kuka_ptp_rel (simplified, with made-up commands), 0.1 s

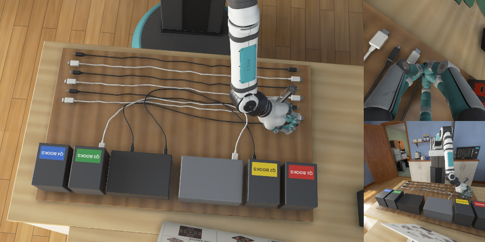R joints -19 77 77 -97 -43 145, 601 360 43, 2 72 -70, 95 -24 -22, 6, tips 0 -10 144, 9 -3 143, 5 7 143, -4 14 145, -11 -8 145. Torso joints 852. Base. Camera 1075 31 1412, -31 -2 -95, -7 100 0

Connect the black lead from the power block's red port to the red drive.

PTP_REL {A1 -0.25, A2 -1.91, A3 3.00, A4 4.45, A5 0.90, A6 -1.95}
GRIP(0.0)
